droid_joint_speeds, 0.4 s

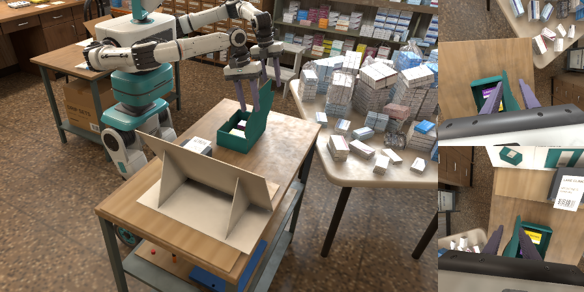R joints 106 13 -94 64 -88 85 -43, 622 -68 227, 29 2 -96, -96 -6 -29, 43. L joints 113 30 -104 78 -83 81 -40, 605 181 225, 29 2 -96, 96 6 29, 45. Torso joints 386. Base. Camera 1050 -1058 811, -40 71 -58, 86 51 3

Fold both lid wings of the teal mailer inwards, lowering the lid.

[-0.02, 0.02, -0.01, 0.03, -0.02, -0.03, 0.02, 0.66, -0.02, 0.00, -0.01, 0.01, -0.02, -0.03, 0.01, 0.67, 0.000, 0.000, 0.000, 0.000]
